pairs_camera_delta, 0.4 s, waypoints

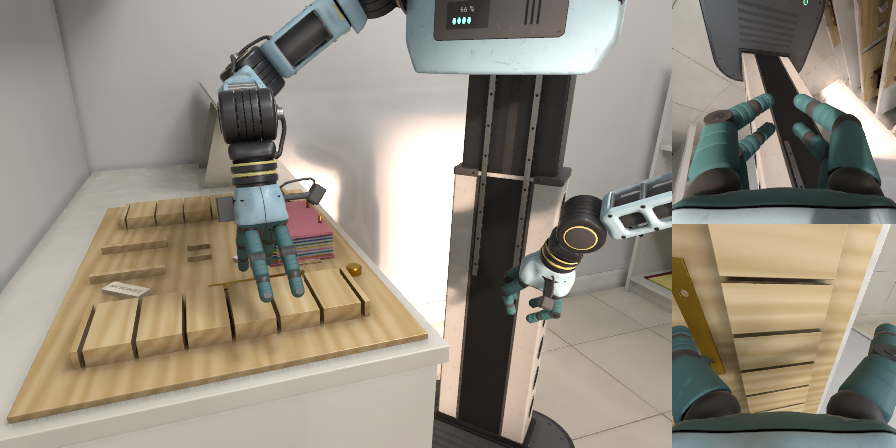R -91 81 626, 9 98 15, 33 11 -94, 112, tips 19 -94 113, 19 92 114, -19 95 113, -19 -90 116. L 345 149 863, -11 68 73, -91 -37 20, 19, tips 19 18 131, 19 -18 131, -19 -18 131, -19 18 131. Base. Camera 1140, -2 -94 -34

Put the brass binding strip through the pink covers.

R: position x=+0 y=+2 z=+2 rotation rx=+0.0 ry=+0.8 rz=+0.4 thumb thumb_x=+0 thumb_y=+0 thumb_z=-1 index index_x=+0 index_y=+3 index_z=-2 middle middle_x=+0 middle_y=+0 middle_z=+0 ring ring_x=+0 ring_y=-4 ring_z=-4 | L: position x=+0 y=+0 z=+0 grip=+1 thumb thumb_x=+0 thumb_y=+0 thumb_z=+0 index index_x=+0 index_y=+0 index_z=+0 middle middle_x=+0 middle_y=+0 middle_z=+0 ring ring_x=+0 ring_y=+0 ring_z=-1 | base forward=+0 left=+0 turn_left=+0.0
